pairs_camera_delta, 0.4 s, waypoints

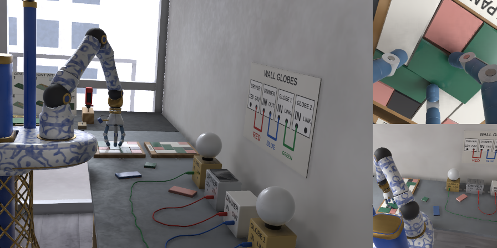R -362 96 2168, -4 100 5, -26 -6 96, 54, tips 0 -45 147, 27 12 151, -28 12 151. Base. Camera 638, 8 -97 -22

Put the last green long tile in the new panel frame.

position x=+0 y=+2 z=+1 rotation rx=+0.1 ry=+0.0 rz=-0.1 grip=-15 thumb thumb_x=+0 thumb_y=+0 thumb_z=+0 index index_x=-13 index_y=-2 index_z=-3 middle middle_x=+12 middle_y=-2 middle_z=-3 | base forward=+0 left=+0 turn_left=+0.0
